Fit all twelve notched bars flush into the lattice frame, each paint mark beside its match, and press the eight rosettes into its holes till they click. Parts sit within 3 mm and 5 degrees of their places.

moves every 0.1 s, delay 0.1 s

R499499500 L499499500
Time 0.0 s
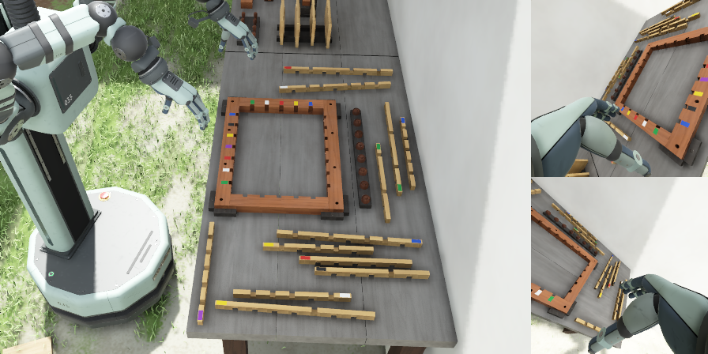C549 R454702473500600501595500468081t513490603i518589604m503590605r489590602e371649449 L476735576499600500405499532081t513510603i518411604m503411605r489410602e409648556

hold
Ri501500500r500491501
Rm501500500r500464495
Ri502500500m502500500r502446473
Rr502455456
Rr502478459
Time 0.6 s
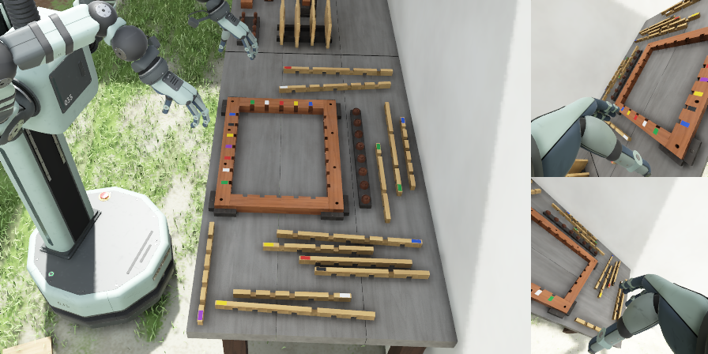C549 R454702473500600501595500468081t513490603i519589604m504590605r489555597e371649449 L476735576499600500405499532081t513510603i518411604m503411605r489410602e409648556

Rr501496477
hold
Rr500500497
hold
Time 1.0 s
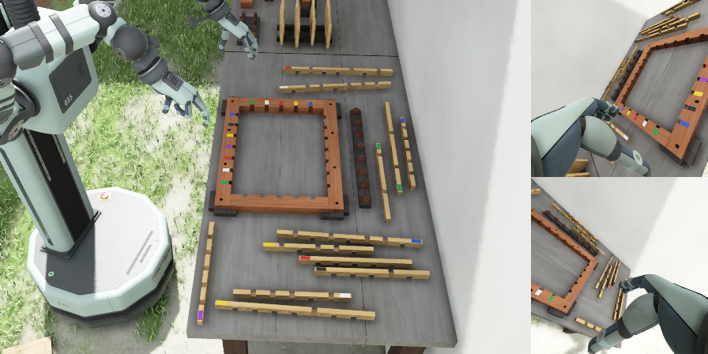C549 R454702473500600501595500468081t513489603i520589604m505590605r492533556e371649449 L476735576499600500405499532081t513510603i518411604m503411605r489410602e409648556

Li501500500r500509501
Lm501500500r500536496
Li502500500m502500500r502554473
Lr502546457
Lr502523461
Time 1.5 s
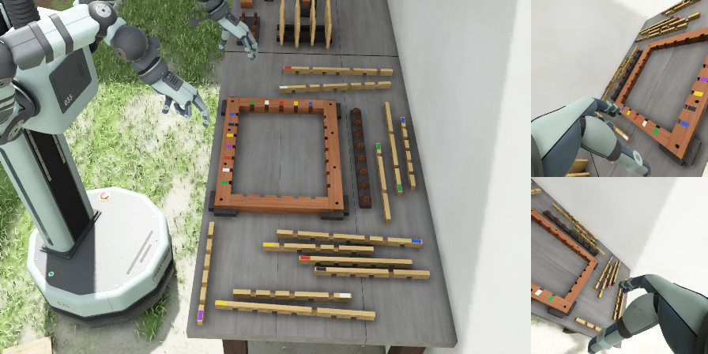C549 R454702473500600501595500468081t513489603i520589604m505590605r491533555e371649449 L476735576499600500405499532081t513510603i519411604m505411605r490455590e409648556

hold
hold
Lr500500496
Lr500499496 B502500501
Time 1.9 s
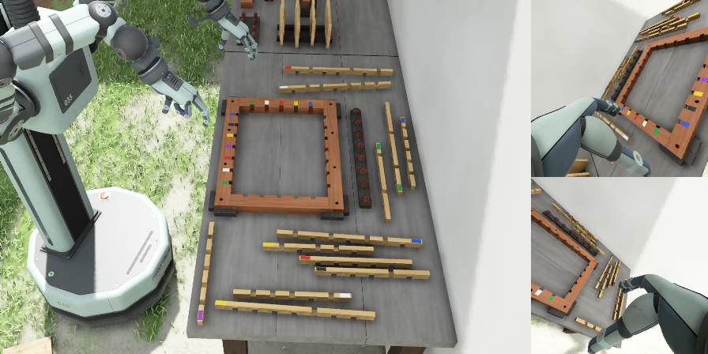C549 R454702473500600501595500468081t513489603i520589604m505590605r491533555e371649449 L476735576499600500405499532081t513511603i520411604m505411605r491467559e409648556

B508499504
R499500500 B517497509
B526495513
B534494517
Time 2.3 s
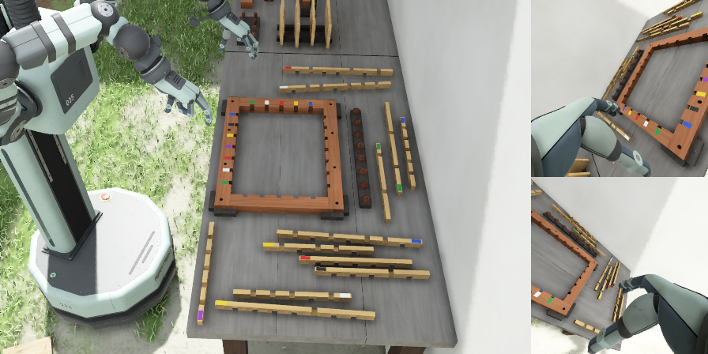C549 R456702474501600501595500469081t513489603i520589604m505590605r491533555e375649448 L478735576499600499405500531081t513511603i520411604m505411605r491466555e412648556

B541494520
B547493523
B551492526
B555492528
